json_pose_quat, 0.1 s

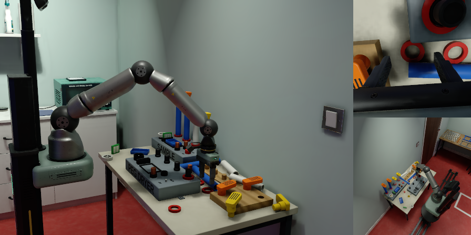R 566 -299 64, 0 0 -100, 0 100 0, 70. Base. Camera -244 -1531 662, 46 86 -22, 88 -47 2
{"arm": {"position": [0.566, -0.299, 0.064], "rotation": [0.000, 0.000, 1.000, 0.000], "gripper": 0.070}, "base": [0.000, 0.000, 0.000]}

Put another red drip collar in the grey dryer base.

{"arm": {"position": [0.572, -0.299, 0.028], "rotation": [-0.001, 0.000, 1.000, 0.001], "gripper": 0.071}}
